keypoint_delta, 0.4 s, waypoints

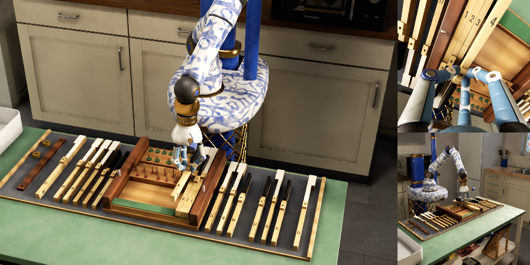R -29 1088 1460, 0 99 -12, -95 3 31, 6, tips 0 -15 145, 6 7 142, -5 7 142. Base. Camera 1197, 0 55 83, 100 -1 0

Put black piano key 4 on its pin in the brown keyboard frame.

R499506500507500499497500501t500525486i480485483m519485483 B500500500
